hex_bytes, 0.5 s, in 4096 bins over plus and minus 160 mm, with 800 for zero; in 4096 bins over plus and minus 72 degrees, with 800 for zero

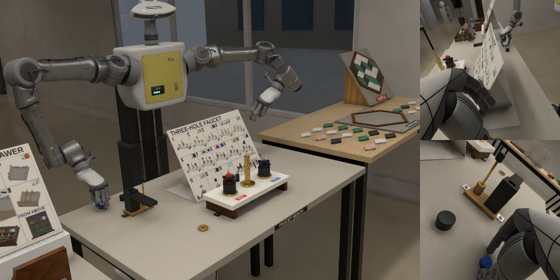R -457 701 1476, 0 100 0, 81 0 -59, 15, tips 15 29 134, 16 73 136, 7 47 80, -11 43 71. L 189 497 1912, -36 91 22, 52 0 85, 54, tips 13 -16 134, 25 -86 135, 7 -86 135, -11 -44 71. Base. Camera 717, -2 30 95, 100 6 0

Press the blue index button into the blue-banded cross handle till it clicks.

800800800800800800F6780D83F8008077B27FD8008008008008008007FC8038008008008007B8800800800800800800800800800800800800800800800
